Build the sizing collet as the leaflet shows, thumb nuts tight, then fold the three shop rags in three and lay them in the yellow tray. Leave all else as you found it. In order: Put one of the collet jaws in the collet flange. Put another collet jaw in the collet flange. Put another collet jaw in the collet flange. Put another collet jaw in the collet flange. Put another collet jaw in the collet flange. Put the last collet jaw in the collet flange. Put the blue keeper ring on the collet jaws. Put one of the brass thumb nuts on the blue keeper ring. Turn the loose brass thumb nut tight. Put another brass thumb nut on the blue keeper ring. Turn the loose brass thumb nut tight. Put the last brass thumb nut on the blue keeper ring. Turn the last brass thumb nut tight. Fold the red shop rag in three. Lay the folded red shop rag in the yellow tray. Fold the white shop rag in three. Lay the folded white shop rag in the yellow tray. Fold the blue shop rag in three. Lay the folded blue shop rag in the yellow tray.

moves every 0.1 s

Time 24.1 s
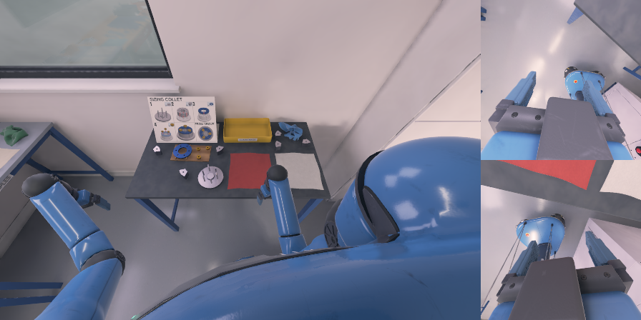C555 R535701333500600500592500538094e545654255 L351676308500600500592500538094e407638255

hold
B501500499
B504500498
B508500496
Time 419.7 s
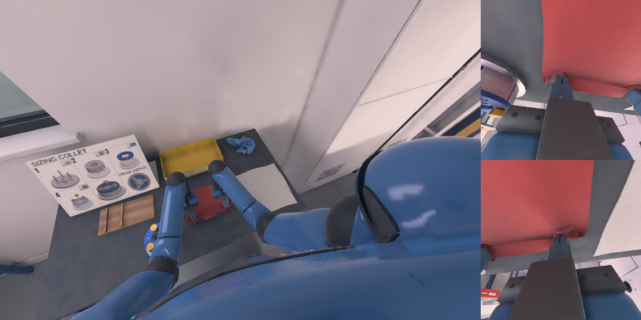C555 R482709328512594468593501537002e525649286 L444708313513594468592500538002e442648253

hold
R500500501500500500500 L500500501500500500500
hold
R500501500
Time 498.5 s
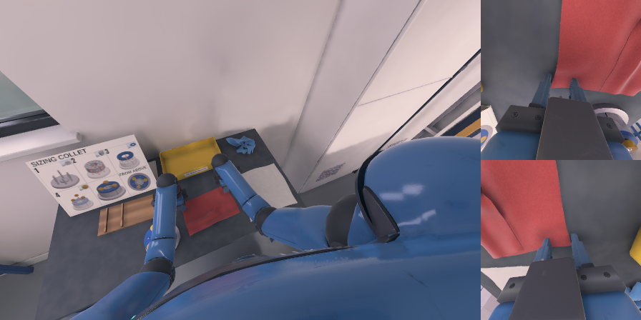C555 R478712353501600497455503590035e524647290 L427712329501600497539497408034e440649252

R502504494 L502503495
R501504496500500500492 L502503496500500500492
R502504495 L502504496
R501504497500500500492 L501504498500500500492
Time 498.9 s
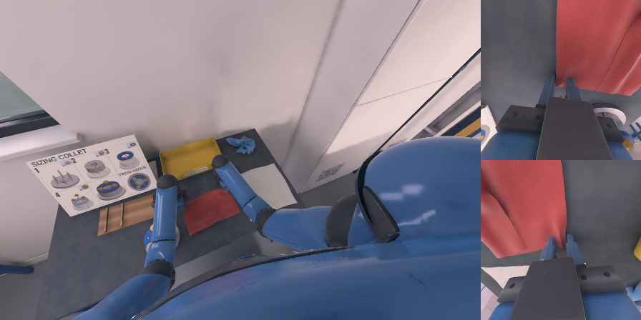C555 R479712352501600497455503589019e525648290 L428712327501600497539497408019e440649251

R501505496 L502504496
R500504497500500500493 L501504498500500500493
R501504496 L501504497
R500504498500500501496 L501504497500500500496
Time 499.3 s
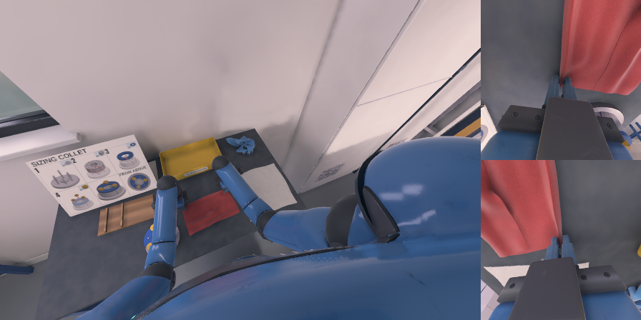C555 R479712351501600498455503589005e525649288 L428712326501600497539497408007e440650249

R500504497 L501504496
R501504497499500500497 L500505497499500500497
L500505497
L499504499500500500500
R501505498
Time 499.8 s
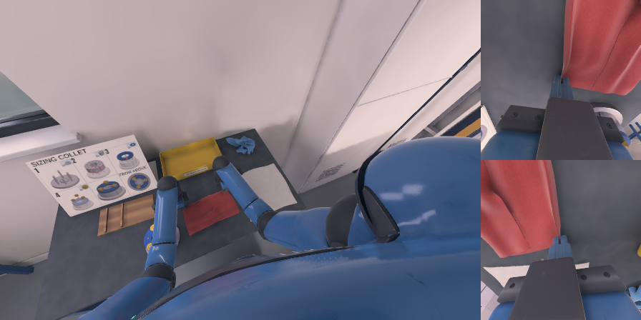C555 R479712351501600498455502589003e526649287 L429712326501600497539497408003e440650248

L499504498500500500497
hold
hold
R501503497501502500500 L500501498500500501500
